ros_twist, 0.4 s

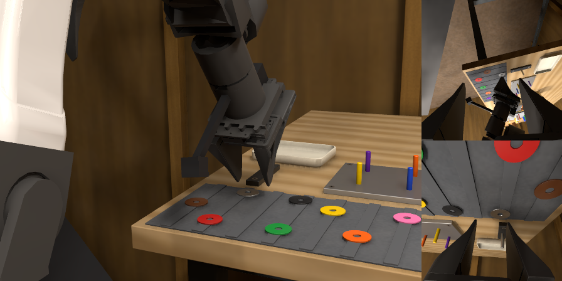R 411 -44 33, 51 29 -81, -51 86 -1, 42. L 214 166 182, 40 -37 -84, 82 54 16, 75. Camera 53 -624 249, 45 86 -24, 88 -47 -3

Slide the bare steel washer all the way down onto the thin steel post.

right_twist: {linear: {x: -0.004, y: 0.015, z: -0.002}, angular: {x: 0.03, y: -0.04, z: 0.01}}
right_gripper: {position: 0.042}
left_twist: {linear: {x: 0.000, y: 0.000, z: 0.000}, angular: {x: 0.00, y: 0.00, z: 0.00}}
left_gripper: {position: 0.075}
